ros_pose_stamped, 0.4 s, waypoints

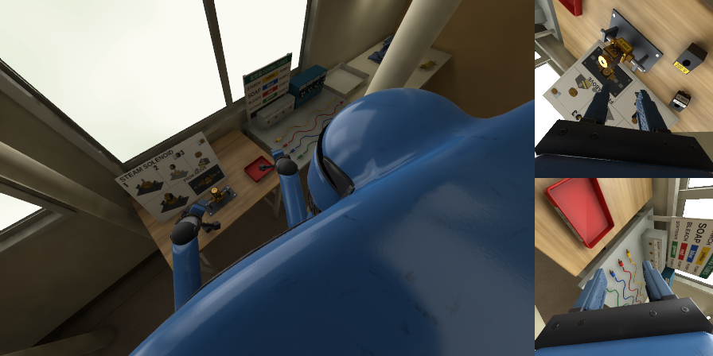R 449 -458 204, 65 -42 -63, 65 -12 75, 58. L 492 -41 178, 59 -38 -71, -17 81 -57, 44. Base. Camera 80 -46 906, 38 -36 -85, -69 -72 0
right_pose: {position: {x: 0.4486, y: -0.4579, z: 0.2041}, orientation: {x: 0.731, y: 0.530, z: 0.156, w: 0.400}}
right_gripper: {position: 0.0580}
left_pose: {position: {x: 0.4920, y: -0.0405, z: 0.1785}, orientation: {x: -0.173, y: 0.910, z: -0.259, w: 0.275}}
left_gripper: {position: 0.0437}
base: {forward: 0.0000, left: 0.0000, turn_left: 0.000}

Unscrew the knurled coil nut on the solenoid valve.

right_pose: {position: {x: 0.4728, y: -0.4326, z: 0.2041}, orientation: {x: 0.438, y: 0.776, z: -0.005, w: 0.453}}
left_pose: {position: {x: 0.5103, y: -0.0648, z: 0.1785}, orientation: {x: 0.209, y: 0.918, z: -0.124, w: 0.314}}
